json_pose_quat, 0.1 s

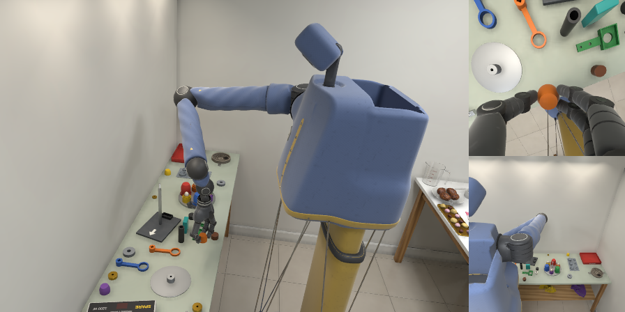R 479 -21 928, 0 0 -100, -54 -84 0, 32, tips 0 -27 176, 15 26 178, -15 27 178. Base. Camera 407 1218 1979, -3 -89 -46, -100 -1 8
{"arm": {"position": [0.479, -0.021, 0.928], "rotation": [0.001, -0.960, 0.280, -0.002], "gripper": 0.032, "thumb": [0.000, -0.027, 0.176], "index": [0.015, 0.026, 0.178], "middle": [-0.015, 0.027, 0.178]}, "base": [0.000, 0.000, 0.000]}

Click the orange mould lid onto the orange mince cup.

{"arm": {"position": [0.487, -0.075, 0.932], "rotation": [-0.001, -0.964, 0.265, -0.001], "gripper": 0.017, "thumb": [0.000, -0.011, 0.170], "index": [0.015, 0.013, 0.174], "middle": [-0.015, 0.012, 0.173]}}
